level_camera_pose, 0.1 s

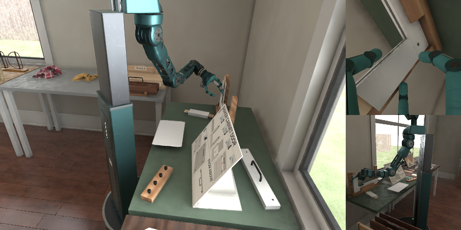R 321 559 1412, 66 74 -8, -27 34 90, 75, tips 0 -49 153, 34 19 152, -42 25 153. Base. Camera 712, 1 47 88, 100 -2 0
R580640603566574492473534590075t500500500i500500500m500500500 B500500500

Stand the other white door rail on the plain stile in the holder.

R576636604567574493474532591099t500492500i516509500m492504500
